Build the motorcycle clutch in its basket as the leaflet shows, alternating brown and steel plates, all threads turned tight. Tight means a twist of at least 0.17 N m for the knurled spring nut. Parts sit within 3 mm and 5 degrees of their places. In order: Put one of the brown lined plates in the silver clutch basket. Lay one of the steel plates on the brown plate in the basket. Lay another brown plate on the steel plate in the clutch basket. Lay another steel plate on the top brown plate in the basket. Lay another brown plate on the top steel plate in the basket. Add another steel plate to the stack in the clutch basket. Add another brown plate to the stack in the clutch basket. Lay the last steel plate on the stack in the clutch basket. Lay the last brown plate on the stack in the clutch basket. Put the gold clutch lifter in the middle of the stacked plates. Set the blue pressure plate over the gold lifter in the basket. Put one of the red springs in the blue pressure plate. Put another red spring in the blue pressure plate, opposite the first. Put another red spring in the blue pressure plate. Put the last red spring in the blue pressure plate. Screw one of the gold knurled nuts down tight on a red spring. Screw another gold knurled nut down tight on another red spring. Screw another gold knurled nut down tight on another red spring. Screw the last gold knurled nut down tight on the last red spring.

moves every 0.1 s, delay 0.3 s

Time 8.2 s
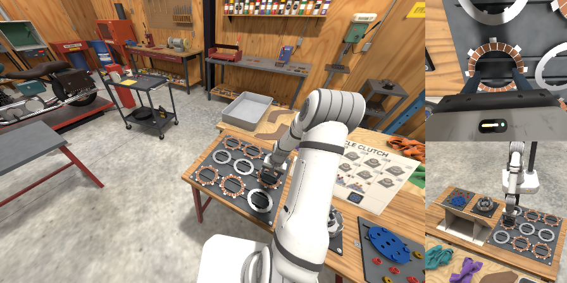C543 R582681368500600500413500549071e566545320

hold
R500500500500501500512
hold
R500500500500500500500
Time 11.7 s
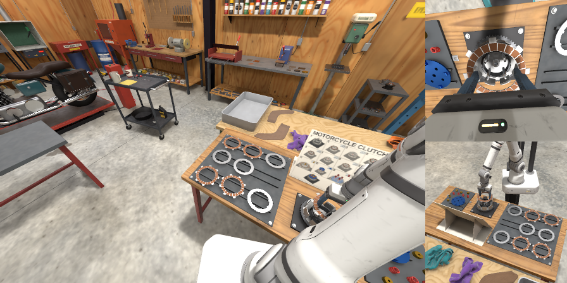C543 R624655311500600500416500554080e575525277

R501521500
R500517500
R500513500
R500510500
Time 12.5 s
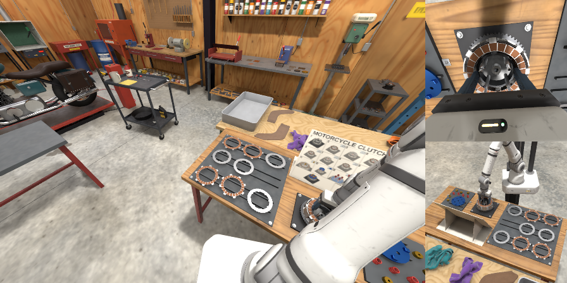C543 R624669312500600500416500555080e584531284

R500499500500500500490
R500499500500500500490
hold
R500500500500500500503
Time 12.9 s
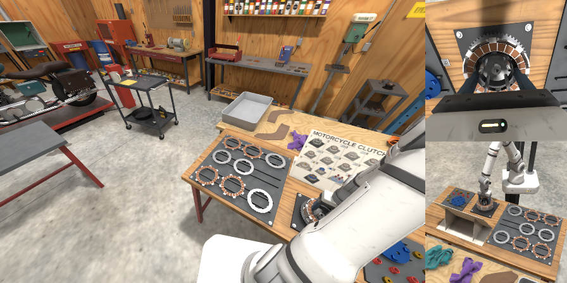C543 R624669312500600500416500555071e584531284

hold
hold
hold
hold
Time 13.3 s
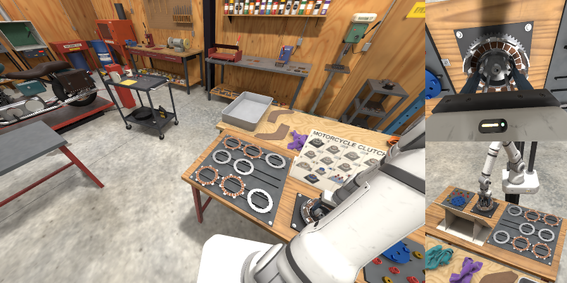C543 R624669312500600500416500555073e584531284

R500490500
R500478500
R499464500
R495458501
R481466507500502500500
R465481513500504500488
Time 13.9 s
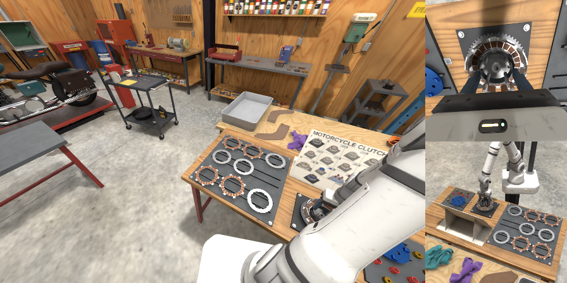C543 R624663312500600500416500554073e579527280

R454495517500505500500
R449502518500505500500
R448508518500506501500
R449513518500506501500
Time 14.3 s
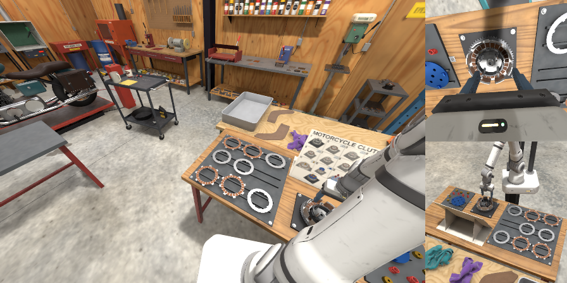C543 R614651315500600500418500558066e566522276

R450518518500506501500
R451522517500505500500
R452525517501505500500
R454527517501505501500
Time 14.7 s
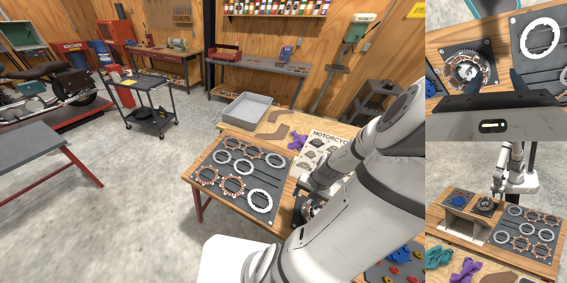C543 R590656324500600500424501565061e559522279

R455527516500506501500
R458525515500505501500
R466520512501504501500
R477514508501503501500
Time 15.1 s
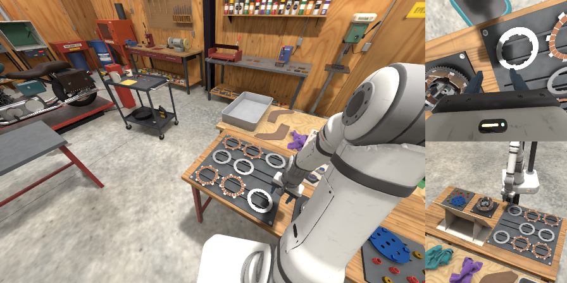C543 R571666331501600499429501571061e556525291

R489507504
hold
hold
R500500500
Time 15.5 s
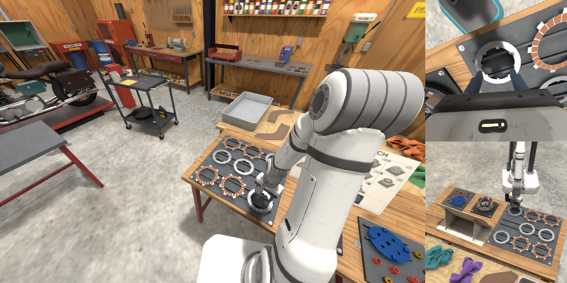C543 R561672334500600500432500574061e553528299

R500501500
R500507500
R501513500
R501517500
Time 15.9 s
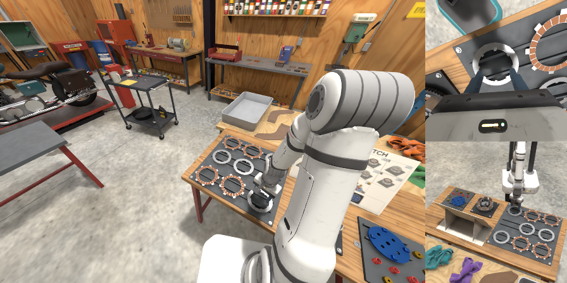C543 R561673334500600500432500574061e553528300

R501518499500501500500
R501516499
R500512499
R500507500
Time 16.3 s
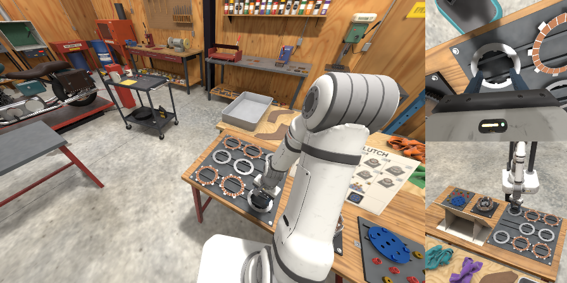C543 R561678334500600500432500574061e555532306

hold
hold
hold
R500499500500500500512
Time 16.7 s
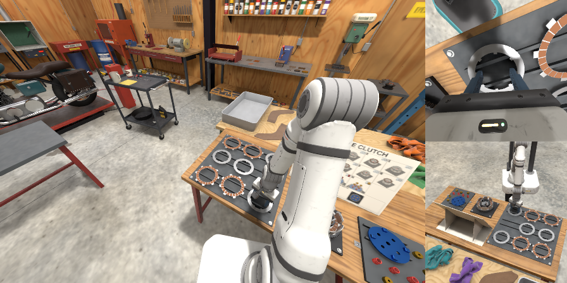C543 R561683334500600500433500574061e556535310

hold
R500500500
hold
hold
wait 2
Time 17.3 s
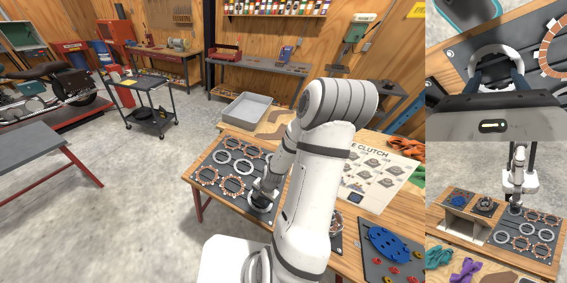C543 R561682334500600500433500574069e556534310

hold
R502490499
R505478498
R515467494500497500500
R526462490500495500500
R535461488500494500500
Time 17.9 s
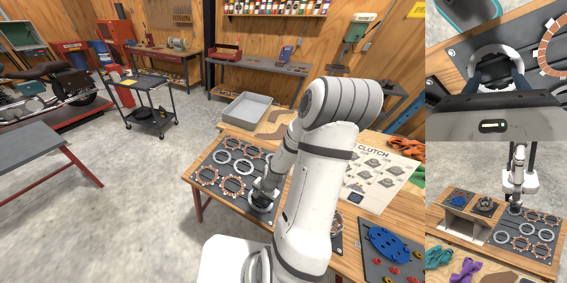C543 R562678334500600500433500574069e555531305

R539462486500493499500
R543467485500493499500
R546472484500493500500
R550481483499493500500
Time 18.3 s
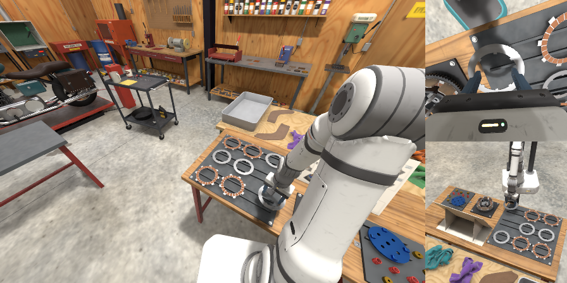C543 R575662329500600500427499568069e556523286

R552488481499493499500
R554495481499493499500
R554499481500493500500
R553502481500493500500
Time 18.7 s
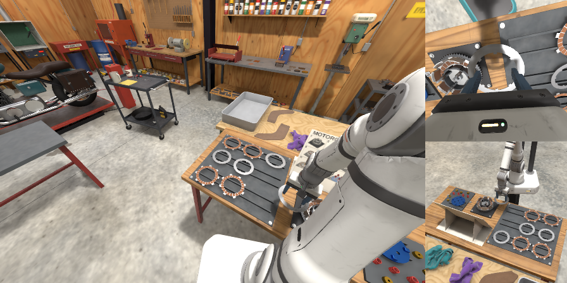C543 R595654322500600500420499560069e560521277

R550503482500494499500
R539503486499495499500
R527502490499496499500
R514501495
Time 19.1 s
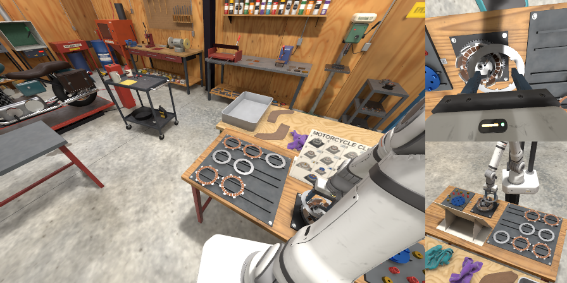C543 R619654313499600501414499552069e570524277

hold
R501500500
hold
hold
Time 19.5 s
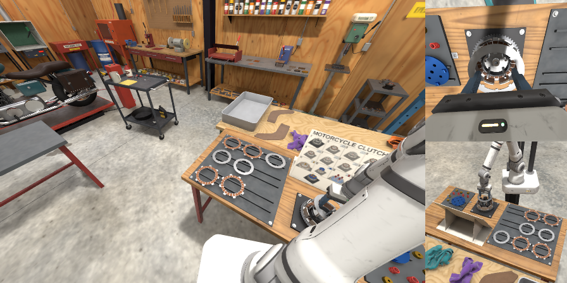C543 R624654312500600500413500549069e574525277

hold
R500507500
R500515501
R500521501
R500523500500501500500
R499521499
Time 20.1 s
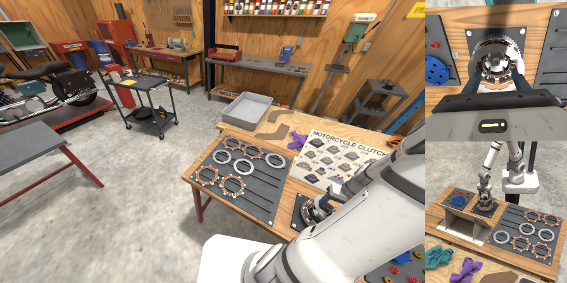C543 R624656312500600500413500549069e577526279

R500517500
R500513500
R500510500
hold
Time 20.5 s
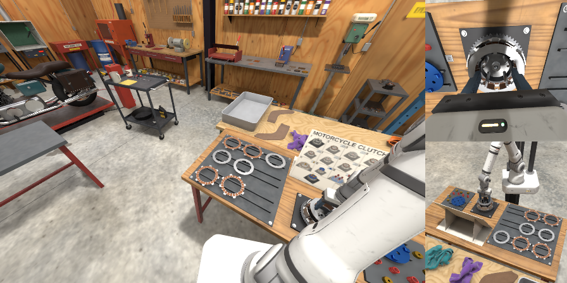C543 R624665312500600500414500550069e582530283

R500502500
hold
R500499500500500500490
R500499500500500500490
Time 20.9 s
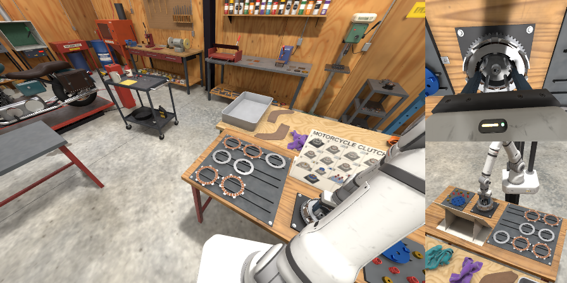C543 R624669312500600500414500550069e584531284

R500500500500500500496
R500500500500500500504
hold
hold
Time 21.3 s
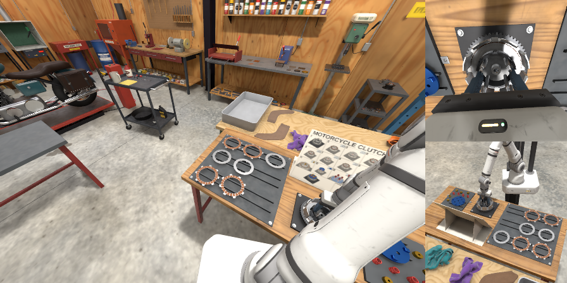C543 R624669312500600500413500550059e584531284

hold
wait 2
R500490500
R500478500
R498464500
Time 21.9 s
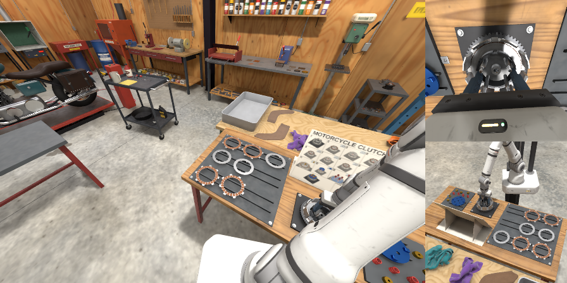C543 R624669312500600500413500550063e584531284

R495457502
R481466509500501500500
R466482516500502500508
R455495521500503500500
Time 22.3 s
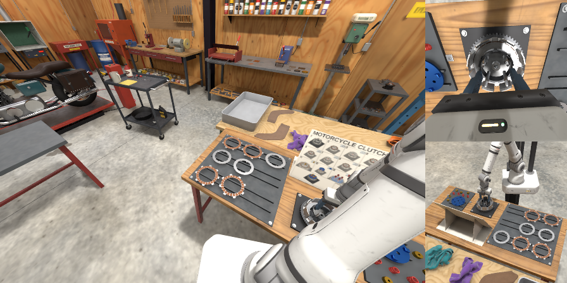C543 R624658312500600500413500550063e575525278

R450501522500504501500
R449505523500504501500
R449507523500503500500
R449510523500503500500
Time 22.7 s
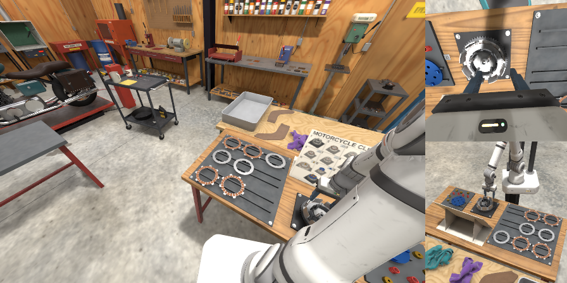C543 R606651320500600500416500554071e564522277

R449512523501503501500
R450514523501504501500
R450515523501504501500
R450515523500503501500
